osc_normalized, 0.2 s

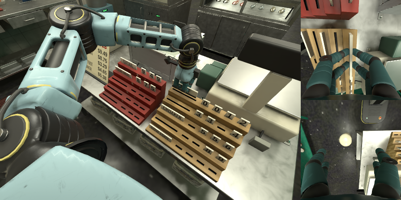R 376 -426 339, 0 0 -100, 0 100 0, 112, tips 19 -66 131, 19 66 131, -19 66 131, -19 -66 131. L 524 196 194, 21 0 -98, 98 1 21, 0, tips 19 8 130, 19 -9 130, -19 -9 130, -19 8 131. Base. Head 39 50. Camera 114 47 599, 50 40 -77, 63 -78 0

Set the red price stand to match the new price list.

[0.000, 0.000, 0.000, 0.000, 0.000, 0.000, -1.00, 0.000, 0.000, 0.000, 0.000, 0.000, 0.000, 0.000, 0.000, 0.000, 0.000, 0.000, 0.000, -0.093, 0.204, 0.074, 0.008, 0.021, 0.001, 1.00, 0.000, 0.000, 0.000, 0.000, 0.000, 0.000, 0.000, 0.000, 0.000, 0.000, 0.000, 0.000, 0.000, 0.000, 0.000, 0.000, 0.000]
